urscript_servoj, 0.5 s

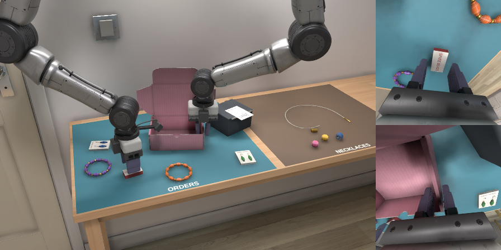R joints 4 22 -79 88 9 -67 80, 141 -67 56, 0 0 -100, -6 -100 0, 20. L joints -1 34 -95 92 -5 -58 28, -1 165 41, 0 0 -100, -93 -36 0, 45. Torso joints 763. Base. Camera -804 52 650, 85 -6 -52, -8 -100 -1
servoj([0.0629, 0.3850, -1.3748, 1.5357, 0.1510, -1.1717, 1.3889]) # right
rq_move(200) # right
servoj([-0.0232, 0.6018, -1.6526, 1.6021, -0.0823, -1.0037, 0.4817]) # left
rq_move(132) # left
set_torso([0.763])
set_base([0.000, 0.000, 0.0000])

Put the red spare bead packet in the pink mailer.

servoj([-0.0077, 0.3993, -1.4164, 1.7307, 0.0577, -1.3335, 1.4751]) # right
rq_move(170) # right
servoj([-0.0283, 0.5581, -1.6467, 1.4935, -0.0853, -0.9382, 0.4849]) # left
rq_move(156) # left
set_base([0.000, 0.000, 0.0002])
